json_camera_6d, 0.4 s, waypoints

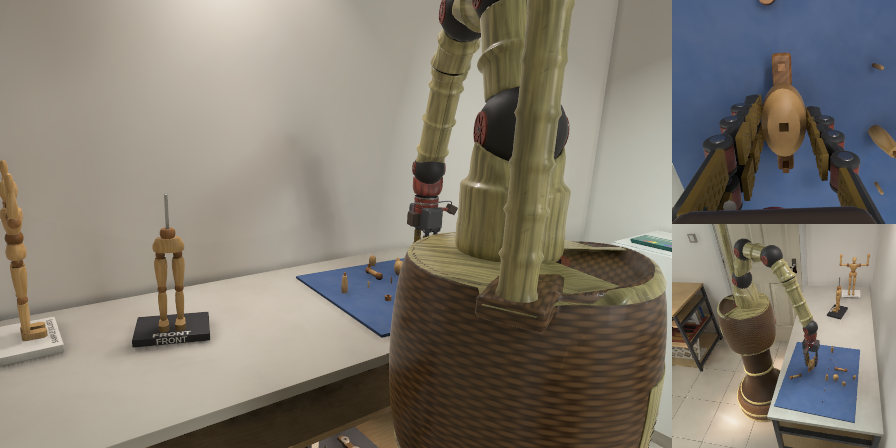R 233 124 1377, -3 97 24, -39 -23 89, 37. Base. Camera 1341, 3 -97 -24
{"arm": {"position": [0.233, 0.124, 1.377], "rotation": [-0.919, 0.070, -0.387, -0.392, -0.234, 0.890], "gripper": 0.037}, "base": [0.000, 0.000, 0.000]}

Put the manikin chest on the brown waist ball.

{"arm": {"position": [0.113, 0.066, 1.308], "rotation": [-0.932, 0.061, -0.358, -0.362, -0.237, 0.902], "gripper": 0.000}, "base": [0.000, 0.000, 0.000]}
